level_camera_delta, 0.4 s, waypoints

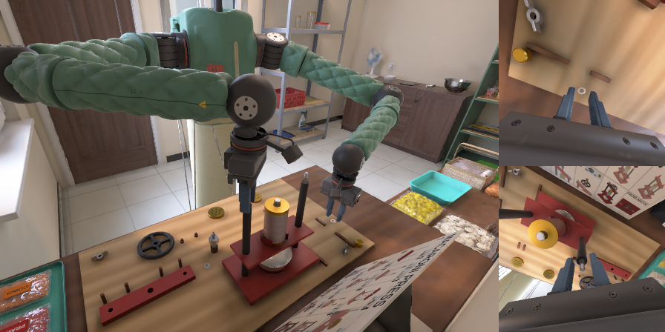R 5 317 419, 0 100 0, -27 0 -96, 29. L 295 533 643, 0 100 0, -72 0 70, 26. Base. Camera 571, 1 49 87, 100 -3 0

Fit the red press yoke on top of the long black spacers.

R496433500500490500504 L500500500500500500500 B500500500
